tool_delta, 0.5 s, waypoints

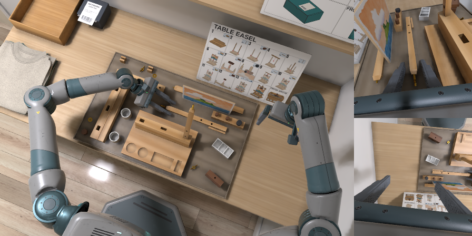R 344 1089 277, 0 100 0, -90 0 43, 128. L -32 1426 464, 71 64 -28, -37 0 -93, 44. Camera 1455, 0 96 28, 100 0 0

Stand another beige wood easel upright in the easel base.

R500500500 L499500501500500500456
